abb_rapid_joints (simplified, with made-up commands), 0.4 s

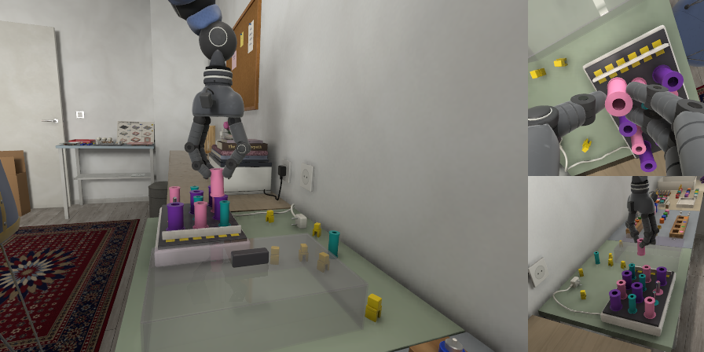R joints 136 31 -120 117 -70 32 21, 658 -138 198, 0 -1 -100, -86 51 -1, 21, tips 0 -22 176, 15 21 178, -15 22 178. Torso joints 503. Base. Camera 556 -750 301, 32 93 -18, 95 -32 4
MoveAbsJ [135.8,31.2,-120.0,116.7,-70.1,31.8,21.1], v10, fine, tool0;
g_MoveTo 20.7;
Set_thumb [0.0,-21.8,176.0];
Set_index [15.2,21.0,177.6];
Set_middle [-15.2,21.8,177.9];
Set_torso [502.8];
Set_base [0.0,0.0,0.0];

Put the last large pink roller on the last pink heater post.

MoveAbsJ [134.6,26.9,-113.8,123.1,-67.4,31.9,34.5], v300, fine, tool0;
g_MoveTo 5.7;
Set_thumb [0.0,-7.1,170.2];
Set_index [15.2,10.4,173.8];
Set_middle [-15.2,9.5,173.4];
Set_base [-0.2,0.1,0.0];
